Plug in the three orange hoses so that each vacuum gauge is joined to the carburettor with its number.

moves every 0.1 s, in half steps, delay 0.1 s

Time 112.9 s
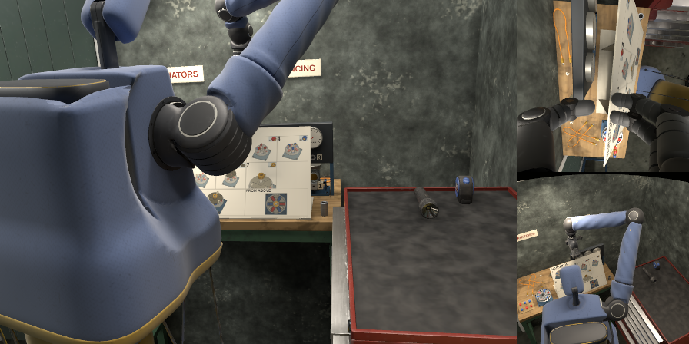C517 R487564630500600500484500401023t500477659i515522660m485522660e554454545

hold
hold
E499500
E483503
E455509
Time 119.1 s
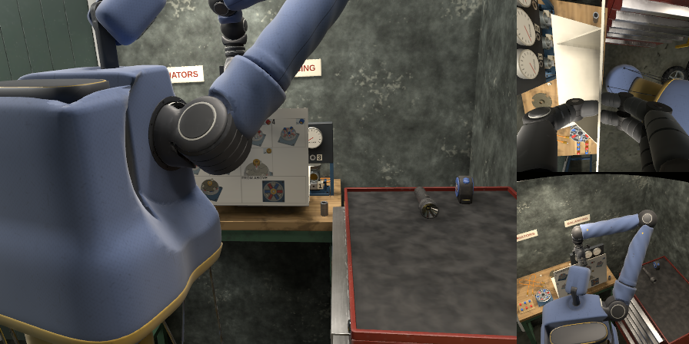C517 R482559594498599489485489402000t500484659i515505660m485505660e563451528

R497482497e504490498
R497472500e504478501
R497464500e504468501
R496456499e504462498
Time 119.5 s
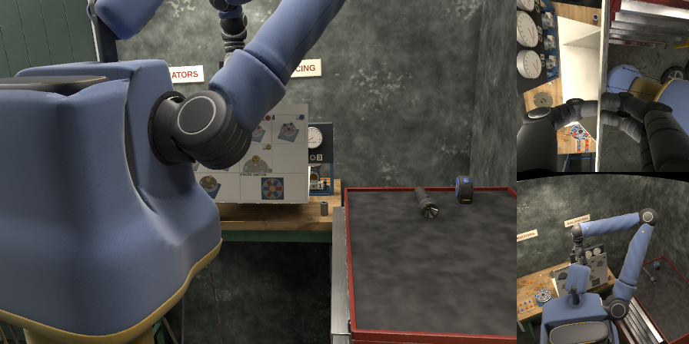C517 R482555594498599489485489402000t500484659i515505660m485505660e563448527

R496448499e502458494
R497446497e502460494
R497450497e503462497
R497454500e501462498
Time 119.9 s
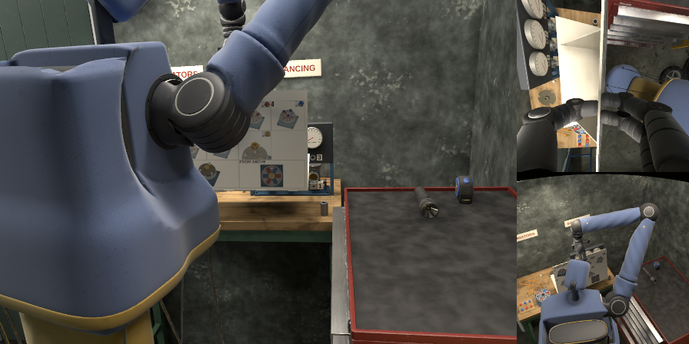C517 R482545594498599489485489402000t500484659i515505660m485505660e562438527

R497460500e503464500
R496458499e504464498
R496458499e504464498
R496458499e504464498
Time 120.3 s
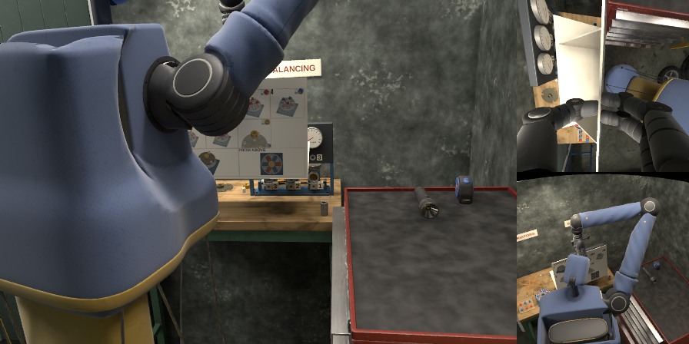C517 R482536594498599489485489402000t500484659i515505660m485505660e562429527

R497458497e504464498
R497456497e504462498
R497454500e504462498
R497458500e503462500
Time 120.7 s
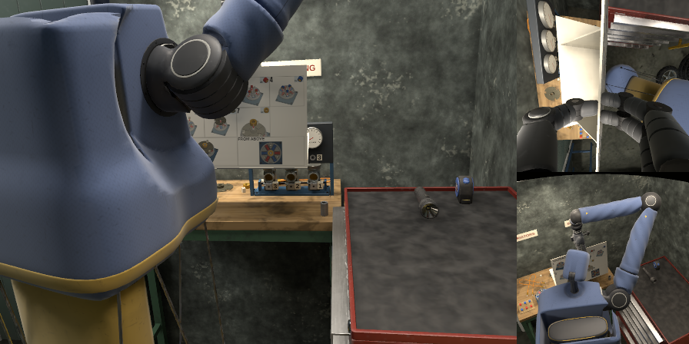C517 R482527594498599489485489402000t500484659i515505660m485505660e562420527

R496458499e503462500
R496456499e504462498
R496454499e504462498
R496454499e504462498
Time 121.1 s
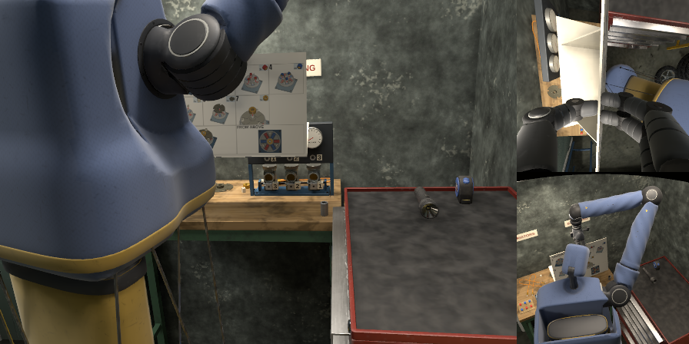C517 R482518594498599489485489402000t500484659i515505660m485505660e562411527

R496456499e504462498
R496456499e504462498
R497456497e504462498
R497458497e506464500
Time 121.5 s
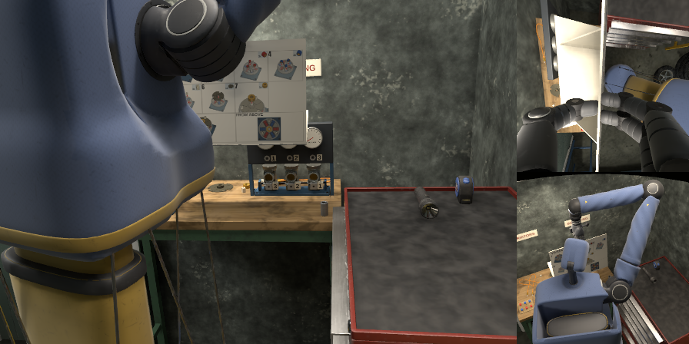C517 R482509594498599489485489402000t500484659i515505660m485505660e562402527

R496464499e506466502
R496474499e505472504
R496484499e504486501
hold
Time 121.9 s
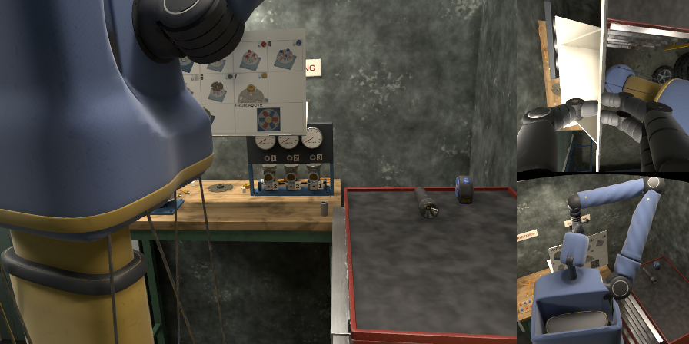C517 R482502594498599489485489402000t500484659i515505660m485505660e563394528

hold
hold
hold
hold
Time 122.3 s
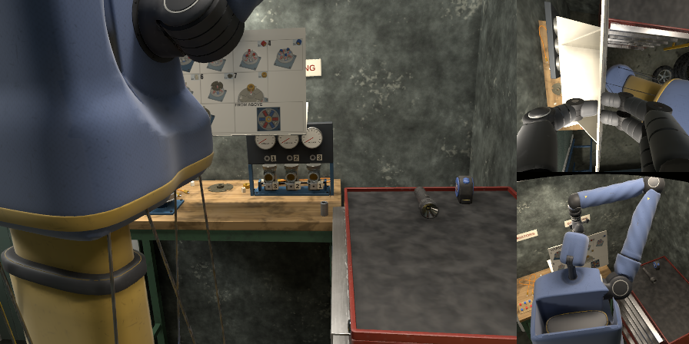C517 R482502594498599489485489402000t500484659i515505660m485505660e563393528

B500500498
B499499492
B497498483
B496497472
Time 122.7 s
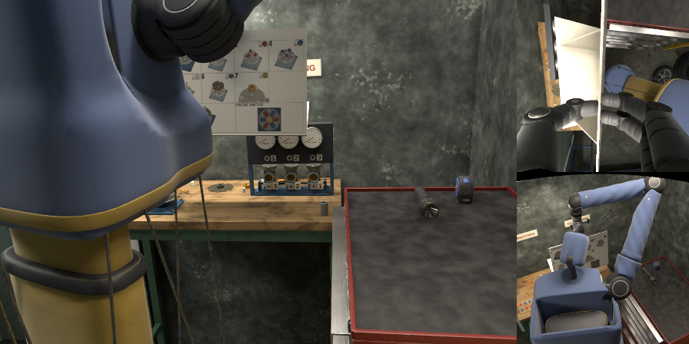C517 R484502593498599489483489402000t500484659i515505660m485505660e563393526

B494495461
B493494452
B492494445
B490493438
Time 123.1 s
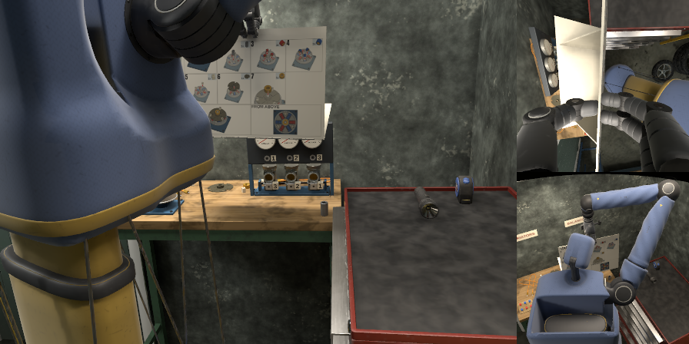C517 R497502579496599490470489405000t500484659i515505660m485505660e567393505

B489492432
B489492427
B488492424
B488491423
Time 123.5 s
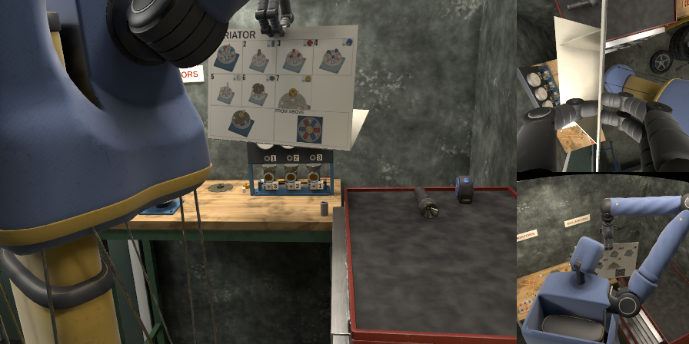C517 R515502553494599491451489414000t500484659i515505660m485505660e567393468

B488491423
B488492424
B488492427
B489492432
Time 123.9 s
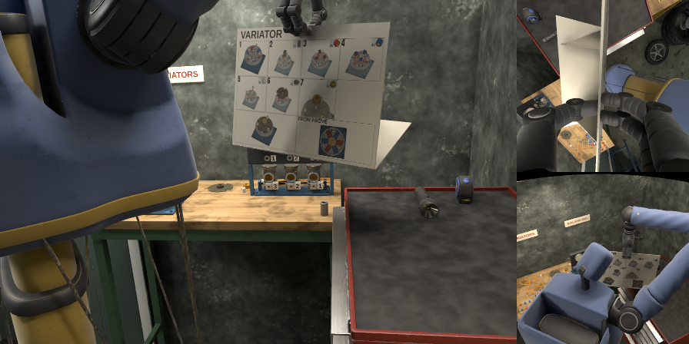C517 R528502521492599492432489428000t500484659i515505660m485505660e558393425

B491493438
B492494444
B493495452
B494495462
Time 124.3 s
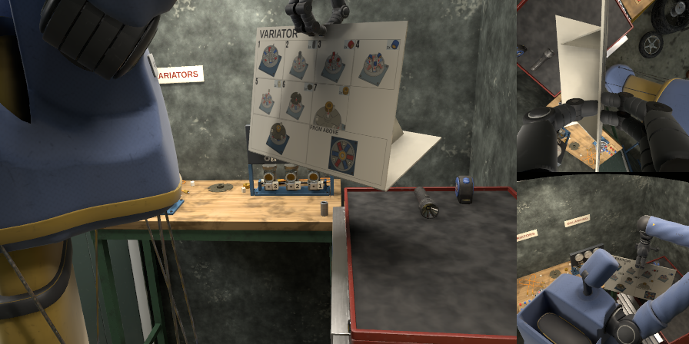C517 R532502494491599494420489442000t500484659i515505660m485505660e544393393

B495496472
B497498482
B499499492
hold
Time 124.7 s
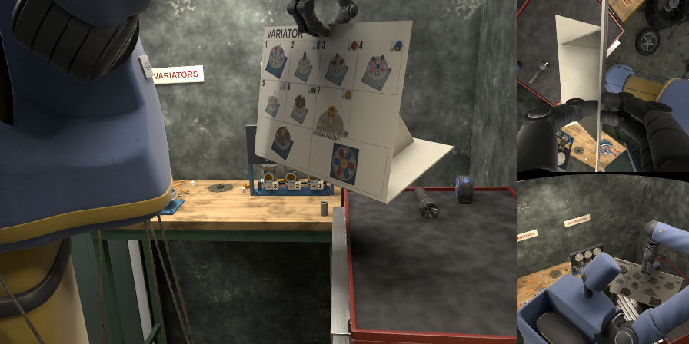C517 R532502483491599495415489448000t500484659i515505660m485505660e534393379

hold
hold
hold
hold
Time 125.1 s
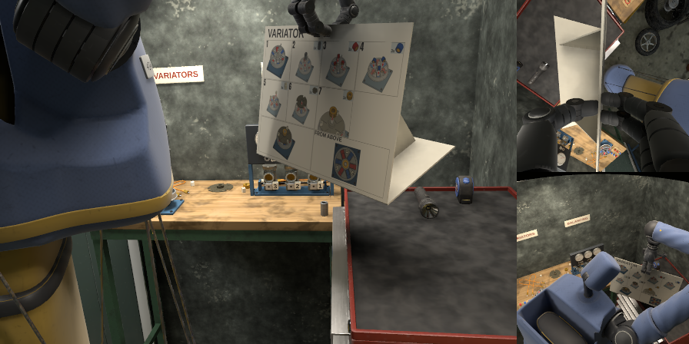C517 R532502483490599495415489448000t500484659i515505660m485505660e534393379

hold
hold
hold
R515516490500512502500
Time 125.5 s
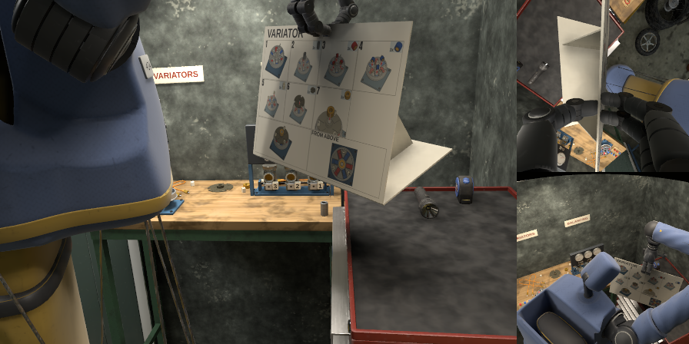C517 R532502483491599495415489448000t500484659i515505660m485505660e534393379

R531534475499524504500
R543546465499530506500
R549554462499534506500
R551556462499536504500e526550460
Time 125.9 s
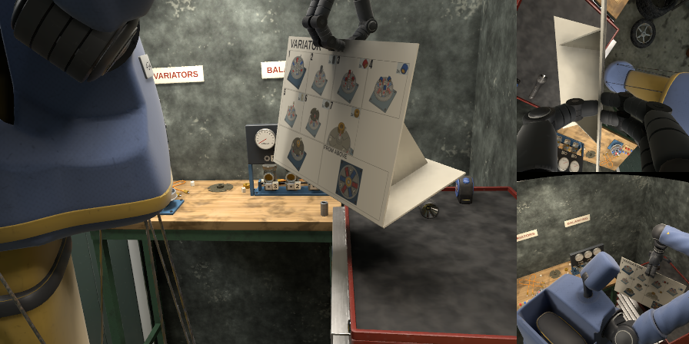C517 R540511477485599496408485464000t500484659i515505660m485505660e539400373

R547554465499536504500e521548463
R545554465499534504500
R547554465499534504500
R551554462497536505500
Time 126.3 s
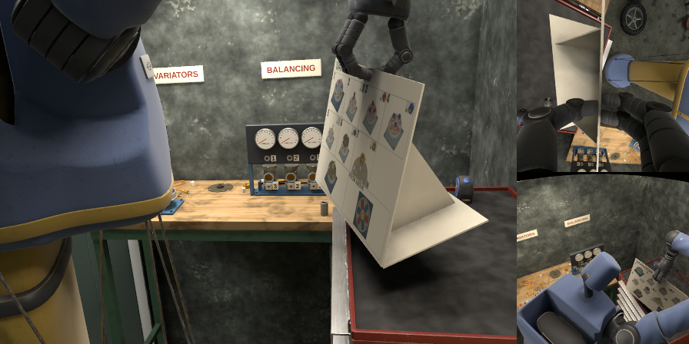C517 R552524468480598500402480491000t500484659i515505660m485505660e544412365

R549554462497536507500
R542552472499528504500e513546468
R529552479500520502500e511538480
R519550491
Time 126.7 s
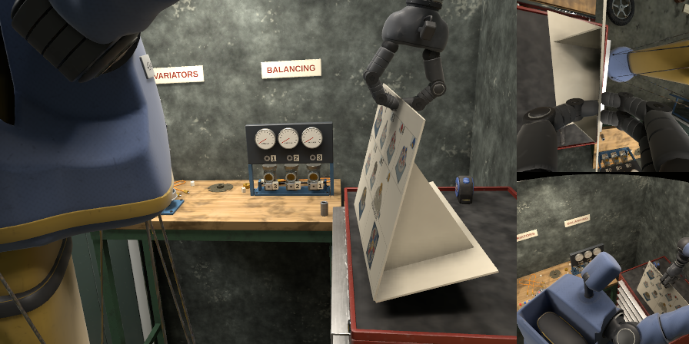C517 R563537461475597504404475515000t500484659i515505660m485505660e549424357

R514548496500502498500
R522538497
R536528495
R544522494
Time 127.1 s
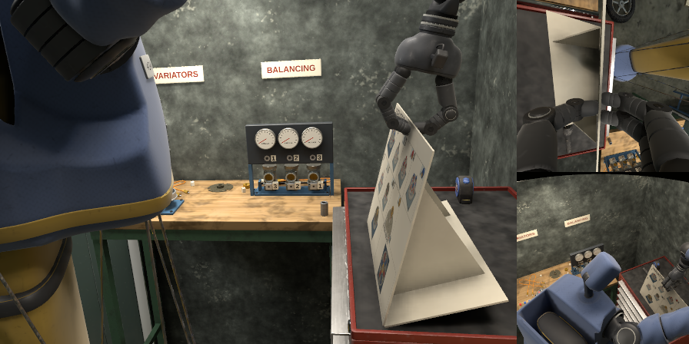C517 R568548459475597505405475517000t500484658i515505660m485505659e552430356

R546522493e512512510
R543522492500500502500e512514514
R539524492501500506500e516520514
R534524495501500508500m500495498e516522514
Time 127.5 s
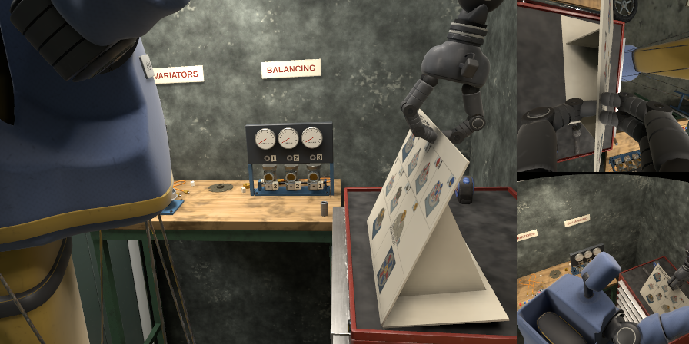C517 R579552457473596505405473517000t500483658i515505659m485505659e554432359

R528522496501500506500
R514510498500500502500
hold
hold
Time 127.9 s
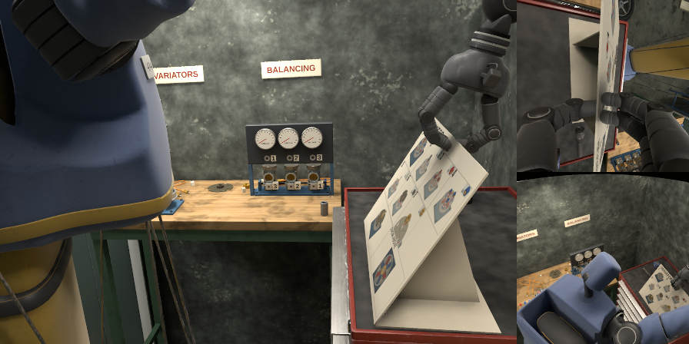C517 R585555456469595506407469517000t500483659i515506660m485506659e557435361

hold
R497500505500500500500t500504498i500497499m500497499
R497494507t500499500i500499500m500499500
R503478506t500498500i500501500m500501500
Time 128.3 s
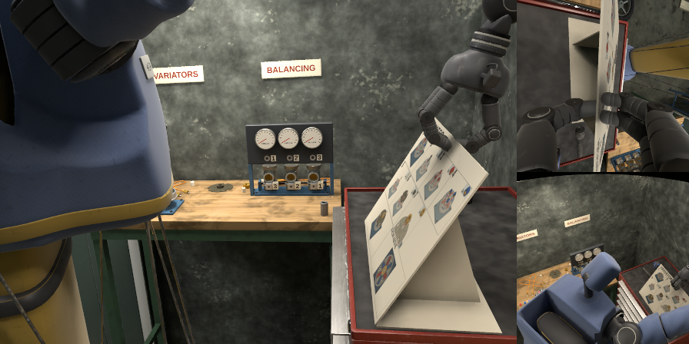C517 R585555456469595506407468517000t500483659i515506660m485506660e557435361

R508458503t500497500i500503500m500503500
R512444500t500497500i500505500m500505500
R512442498t500493499i500512500m500512500
R510452499i500513500m500513500e492474511
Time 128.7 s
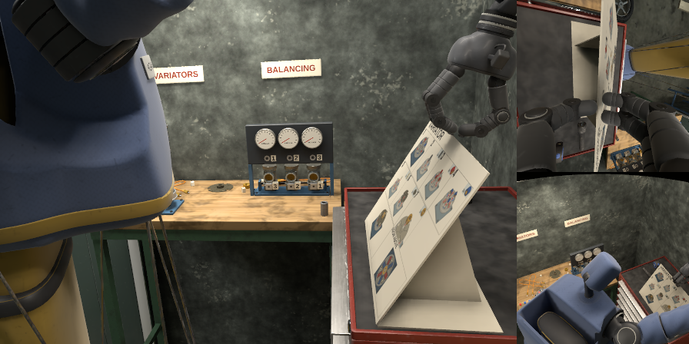C517 R588546456469595506407469517008t500479659i515509660m485509660e555432362

R508464499t500498499
R504482501t500501500
R498494502t500502500
Ri500501500
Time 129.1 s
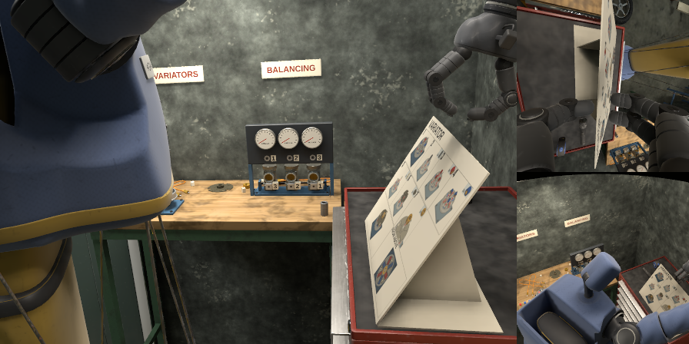C517 R589540456469595506407469517022t500476658i515521660m485521660e554427363

R496496503
hold
hold
hold
R494496503
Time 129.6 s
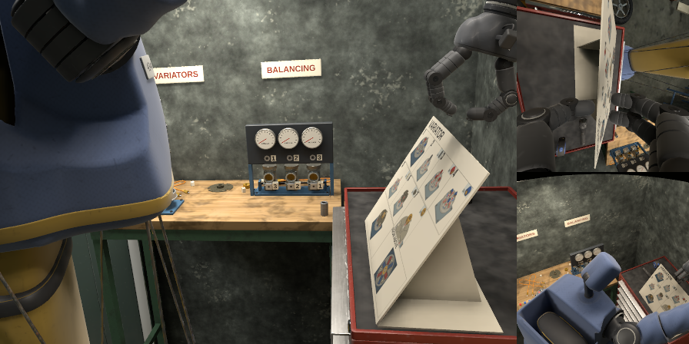C517 R589540456469595506407469517022t500477658i515521660m485521660e554427363

hold
hold
hold
B499500502
B498502510
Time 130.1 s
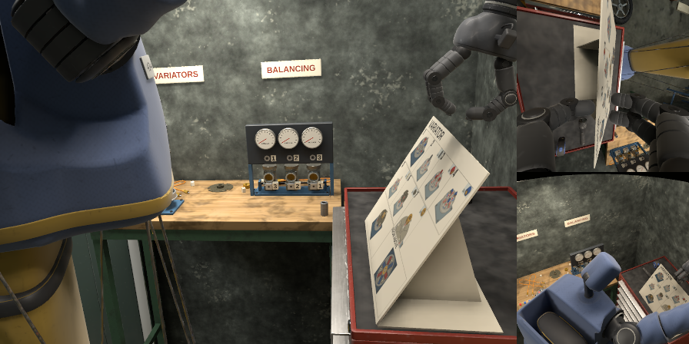C517 R589540456469595506407469517022t500477658i515521660m485521660e554427363

B496505520
B494507531
B491509541
B489511549
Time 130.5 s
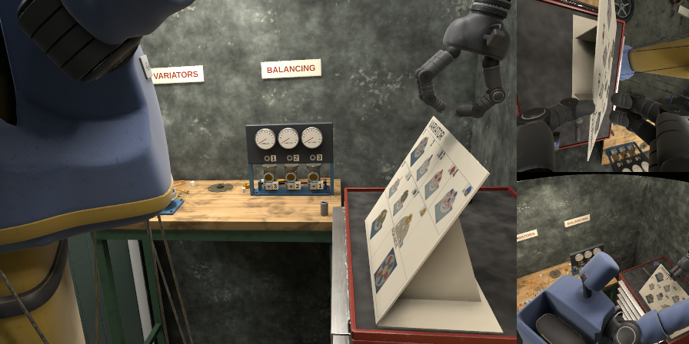C517 R587540468469595504406469511022t500477658i515521660m485521660e557427373

B488513557
B487514564
B485515570
B484516574
